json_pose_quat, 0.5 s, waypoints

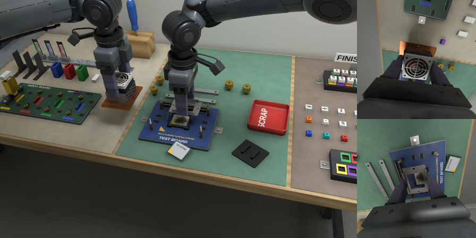R 289 -12 69, 0 0 -100, -100 0 0, 53. L 276 162 117, 0 0 -100, 100 0 0, 68. Base. Camera -335 -205 608, 70 24 -67, 28 -96 -6
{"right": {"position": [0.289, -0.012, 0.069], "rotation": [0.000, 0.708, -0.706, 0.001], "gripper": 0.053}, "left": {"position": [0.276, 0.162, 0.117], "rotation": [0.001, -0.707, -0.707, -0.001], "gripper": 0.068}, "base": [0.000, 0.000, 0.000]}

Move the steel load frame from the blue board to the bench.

{"right": {"position": [0.368, -0.096, 0.062], "gripper": 0.043}, "left": {"position": [0.276, 0.161, 0.118], "rotation": [0.001, -0.708, -0.706, -0.001], "gripper": 0.060}}
